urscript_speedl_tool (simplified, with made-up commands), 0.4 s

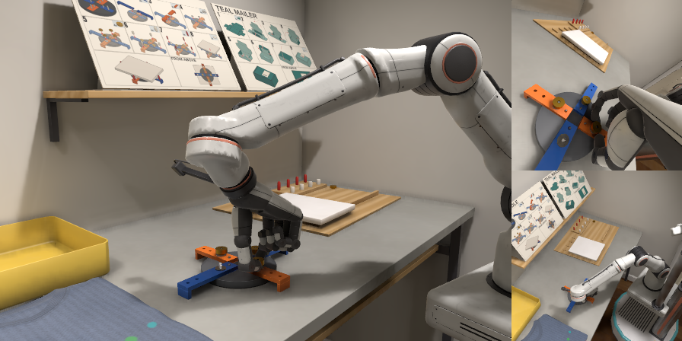R 9 331 775, 0 100 0, 67 0 74, 10, tips 12 43 155, 39 86 156, 9 63 98, -14 59 88, -30 58 80. Base. Camera 358, 0 18 98, 100 0 0

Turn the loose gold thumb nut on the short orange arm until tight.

speedl(in_tool([0.000, 0.000, 0.000, 0.00, 0.00, 0.00]), a=5)
rq_move(255)
set_thumb([0.016, 0.022, -0.004])
set_index([-0.013, -0.021, -0.006])
set_middle([0.000, 0.000, 0.000])
set_ring([0.000, 0.000, 0.000])
set_little([0.000, 0.000, 0.000])
set_base([0.000, 0.000, 0.000])
